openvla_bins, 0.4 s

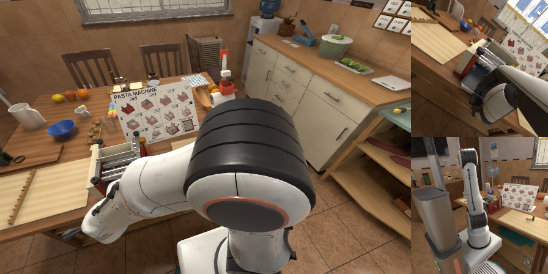R -319 273 681, -5 64 77, -34 -73 59, 32, tips 21 39 176, 33 92 179, 9 92 178, -15 61 79, -31 60 72. Base. Head -18 46. Camera 725, 0 -70 -72

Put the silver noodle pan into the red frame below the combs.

123 120 141 128 128 128 31 128 128 128 128 128 128 128 128 128 128 128 128 128 128 128 128 128 128 128 128
